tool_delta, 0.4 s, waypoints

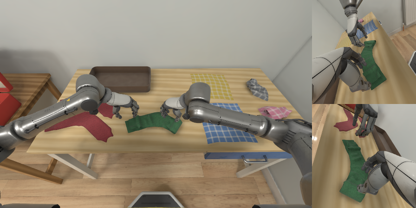R 76 569 382, 6 100 -4, -82 7 57, 47, tips 13 20 135, 25 83 136, 6 83 135, -12 83 132. L -144 541 375, -1 100 0, -96 -1 -29, 52, tips 13 -17 134, 25 -85 136, 7 -85 135, -12 -85 131. Base. Head 0 50. Camera 1467, 0 77 64, 100 0 0

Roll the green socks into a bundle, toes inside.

R501465508444500499501t500500500i500499500m500499500r500500500 L500500500500500500499t500501500i500501499m499501500r500500501 B500500500
